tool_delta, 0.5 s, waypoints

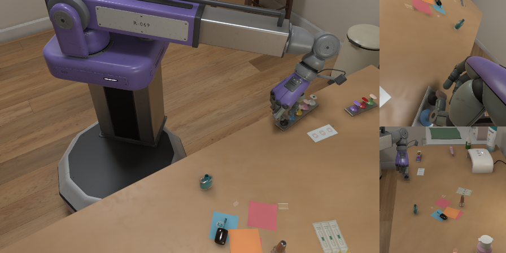R 289 734 696, 4 100 3, -82 5 -58, 5, tips 17 31 104, 18 65 105, 7 36 86, -8 31 78, -18 32 70. Camera 766, 1 74 67, 100 -1 0

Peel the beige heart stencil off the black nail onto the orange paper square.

R500498502513500500501t500500500i500500500m500500500r500500500l500500500
